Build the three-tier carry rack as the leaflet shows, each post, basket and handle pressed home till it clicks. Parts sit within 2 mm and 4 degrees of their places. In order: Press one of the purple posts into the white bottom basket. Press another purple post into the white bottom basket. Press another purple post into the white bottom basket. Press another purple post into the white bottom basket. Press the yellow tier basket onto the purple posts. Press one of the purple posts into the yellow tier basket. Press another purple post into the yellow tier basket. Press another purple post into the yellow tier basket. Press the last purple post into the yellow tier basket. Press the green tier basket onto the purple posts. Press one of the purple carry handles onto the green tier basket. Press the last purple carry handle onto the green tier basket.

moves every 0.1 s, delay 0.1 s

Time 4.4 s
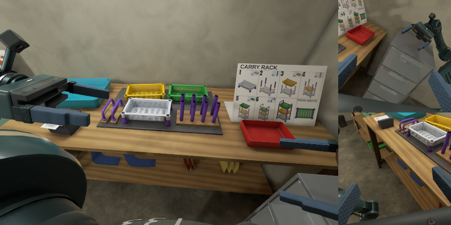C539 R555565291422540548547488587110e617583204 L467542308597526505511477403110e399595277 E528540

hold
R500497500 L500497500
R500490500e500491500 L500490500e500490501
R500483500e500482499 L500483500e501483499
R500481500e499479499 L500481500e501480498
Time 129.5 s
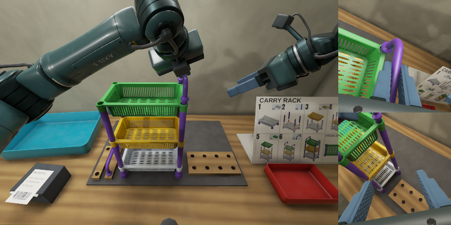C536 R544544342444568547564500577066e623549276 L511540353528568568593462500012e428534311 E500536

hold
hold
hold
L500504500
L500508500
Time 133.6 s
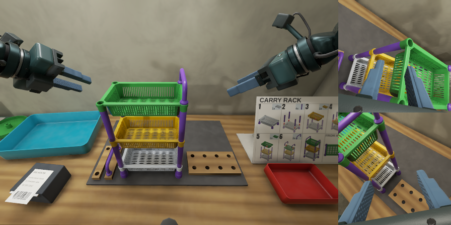C536 R544543342444568547564500577066e623548276 L438548347546564562581442499033e371550263 E500536

L490552501
L495553501
L498553500500500500500
L499554500
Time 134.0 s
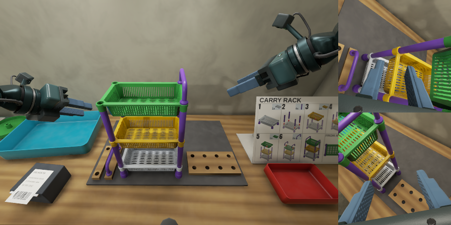C536 R544543342444568547564500577066e623548276 L433571347547563562581441499033e367551251 E500536

L499553501
L500553501
L500553500
L500551500
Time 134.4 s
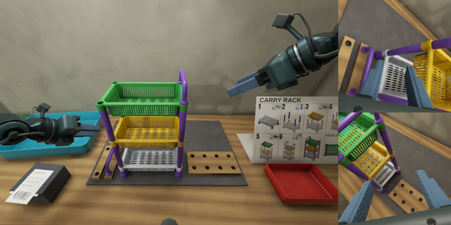C536 R544543342444568547564500577066e623548276 L433595347547563561581441499033e368555249 E500536

L500546502
L502534504
L503521504
L502510503
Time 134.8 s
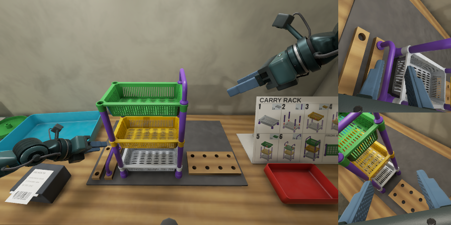C536 R544543342444568547564500577066e623548276 L434614347547563561580441499033e370563251 E500536

hold
hold
hold
hold
L504506503e502502505
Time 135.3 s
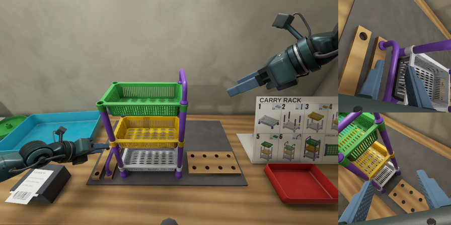C536 R544543342444568547564500577066e623548276 L434617348547563561581441499033e371565252 E500536

L509512505499500500500
L513515507
L513518506
L511517504
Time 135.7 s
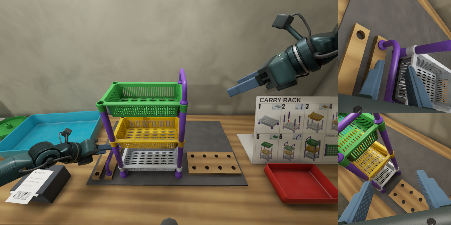C536 R544544342444568547564500577066e623548276 L438621350547564561581441500033e373568255 E500536

L509512503
L505506502
hold
L500500500
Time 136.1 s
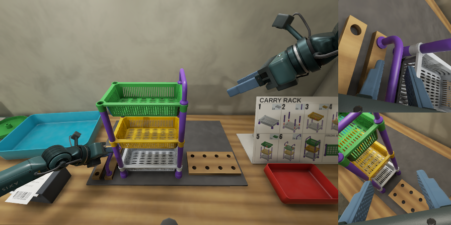C536 R544544342444568547564500577066e623548276 L442627352547564561581441500033e376574257 E500536

L500500500500500500467
hold
hold
hold
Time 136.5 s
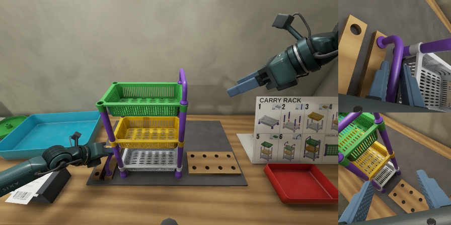C536 R544544342444568547564500577066e623548276 L442627352547564561581441500019e376574257 E500536

hold
hold
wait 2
L500492500
L500482500
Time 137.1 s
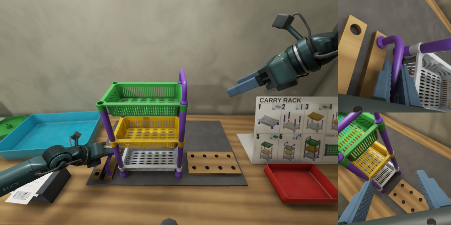C536 R544544342444568547564500577066e623548276 L442627352547564561581441500012e376574257 E500536

L500470500
L500461499
L500454499
L501451499
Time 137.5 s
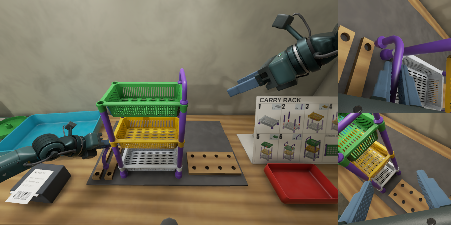C536 R544544342444568547564500577066e623548276 L442612352547564561581441500012e373569257 E500536

L501449500
L501450500
L501450500
L501450500e499486508
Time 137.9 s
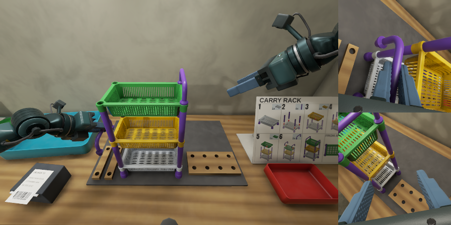C536 R544544342444568547564500577066e623548276 L442592352547564561581441500012e371562258 E500536

L502450500e501488511
L503450500e503490514
L503450500
L503450500
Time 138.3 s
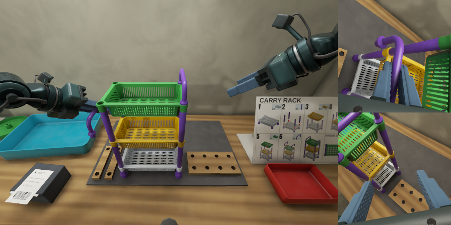C536 R544544342444568547564500577066e623548276 L443570352547564561581441500012e372557263 E500536

L504450500
L505450500
L507450500
L510453501
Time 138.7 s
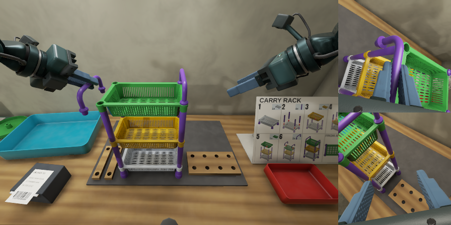C536 R544544342444568547564500577066e623548276 L445545352547564561581441500012e375552272 E500536

L519463502
L526476503
L522491503501500500500
L515502502
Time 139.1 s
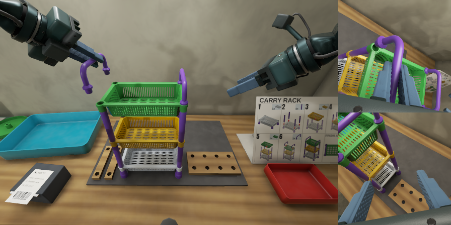C536 R544544342444568547564500577066e623548276 L453530353547564561581442500012e383546285 E500536

L507505501
hold
hold
hold
L500506501500499499500
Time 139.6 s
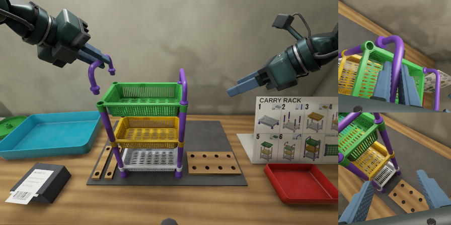C536 R544544342444568547564500577066e623548276 L456532353547564561581441499012e385546287 E500536

L500512501
L500513501499500499500
L500510500
L500509500
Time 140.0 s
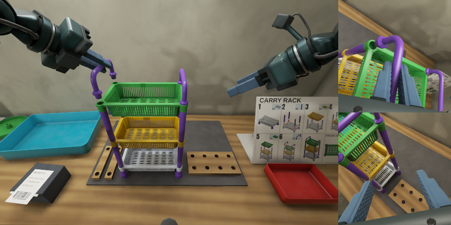C536 R544544342444568547564500577066e623548276 L456536354547563561580440500012e384548285 E500536

L500509500
L500508500
L500507500
L500504500
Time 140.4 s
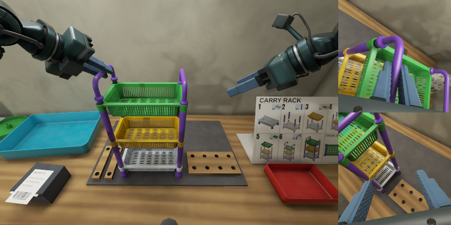C536 R544544342444568547564500577066e623548276 L456539354547564561580440500012e383550284 E500536

hold
hold
L500505500
L500509500
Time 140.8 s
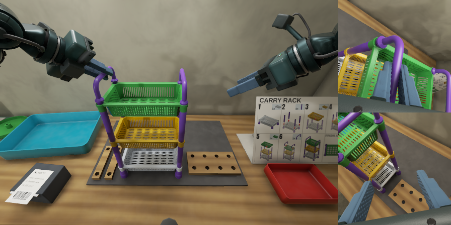C536 R544544342444568547564500577066e623548276 L456541354547564561580440500012e383551283 E500536

L500510500499500501500
L500511501
L500513501497500502500
L500515501
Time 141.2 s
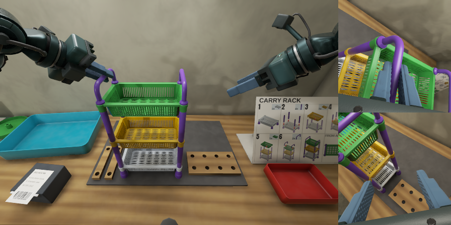C536 R544544342444568547564500577066e623549276 L456542354547563562580440500012e382552283 E500536

hold
hold
L501511501498500502500
L501507501499500501500
L501503501
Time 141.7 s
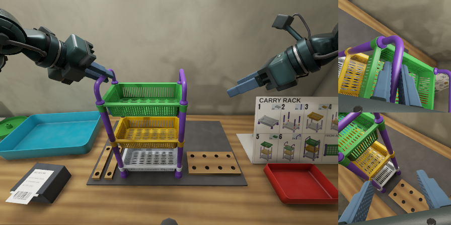C536 R544544342444568547564500577066e623549276 L456542354547563561580440500012e382552283 E500536

L501500501500500501521
hold
L500499500500500500500
L500499500
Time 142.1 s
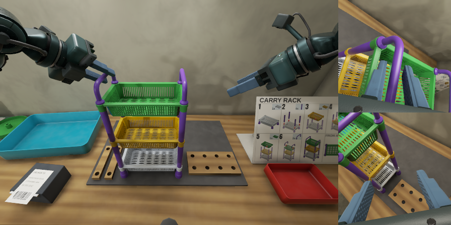C536 R544544342444568547564500577066e623548276 L456542354547563561580440500025e382551283 E500536

L499499500
L497494496
L492487490500500500533
L487478482
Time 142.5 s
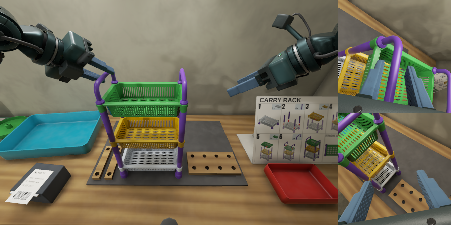C536 R544544342444568547564500577066e623548276 L455540352547563561580440500033e382551282 E500536

L483472476
L481470474
L481473475
L485479481
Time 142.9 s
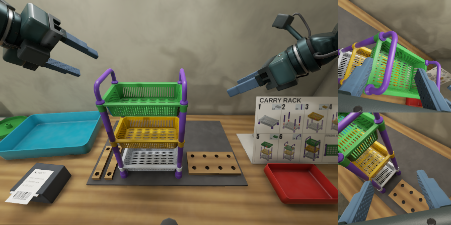C536 R544544342444568547564500577066e623548276 L447528342547563561580440500066e378546278 E500536

L491487488
L496494495
L499498499
L500500500
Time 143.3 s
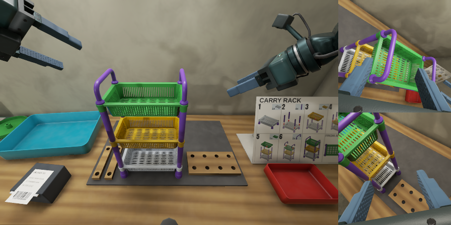C536 R544544342444568547564500577066e623548276 L444523338547563561580440500066e376543275 E500536

hold
hold
hold
hold
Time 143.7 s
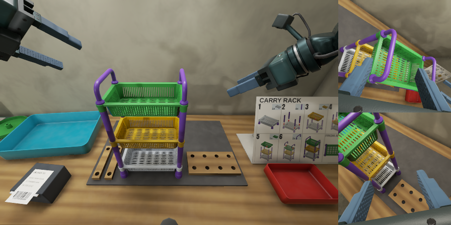C536 R544544342444568547564500577066e623548276 L444523337547563561580440500066e376543275 E500536

hold
hold
hold
hold
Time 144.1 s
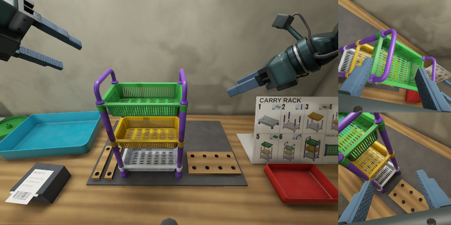C536 R544544342444568547564500577066e623548276 L444523338547564561580440500066e376543275 E500536

done
